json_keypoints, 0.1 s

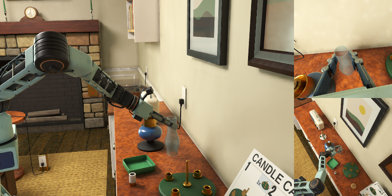R 696 -96 153, 82 -12 -55, -13 -99 2, 40. Camera 145 -1065 542, 40 88 -24, 91 -42 -3
{"arm": {"points": [597.1, -81.1, 219.3, 700.0, -66.4, 152.3, 692.0, -125.5, 153.7]}}

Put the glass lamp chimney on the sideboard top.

{"arm": {"points": [597.4, -81.5, 214.7, 699.3, -72.8, 147.6, 693.0, -119.6, 148.7]}}
